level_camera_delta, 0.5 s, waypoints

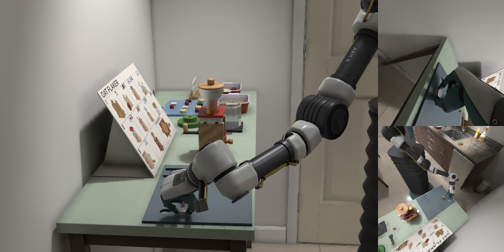R -39 584 1089, 12 86 49, -97 1 23, 8, tips 15 30 124, 15 61 125, 6 44 68, -9 40 60, -21 40 54. Base. Camera 609, -1 32 95, 100 4 0

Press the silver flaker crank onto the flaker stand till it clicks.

R501467498500500500492t501507499i501493498m500500496r499501497l500501497 B500500500
